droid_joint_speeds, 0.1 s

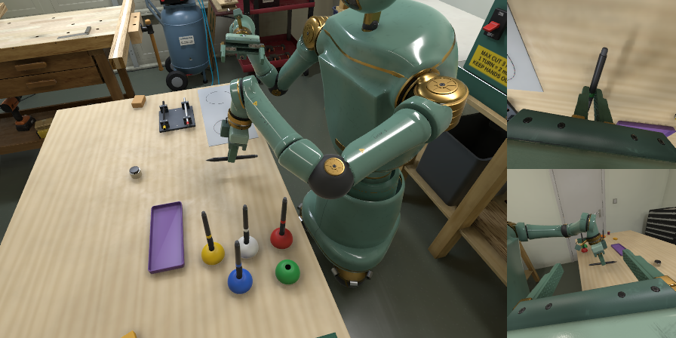R joints 28 30 32 136 -99 100 -61, 418 -227 226, 36 93 -7, 93 -35 13, 110. L joints 95 14 -74 98 107 -119 101, 553 -3 54, 24 -9 -97, 32 95 -1, 11. Torso joints 168. Camera 722 622 635, -25 -66 -70, -92 39 -4

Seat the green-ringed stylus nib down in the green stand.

[-0.02, -0.01, 0.00, -0.01, 0.00, 0.00, -0.02, 0.00, 0.04, -0.04, 0.08, 0.13, 0.04, -0.39, 0.08, 1.00, 0.005]
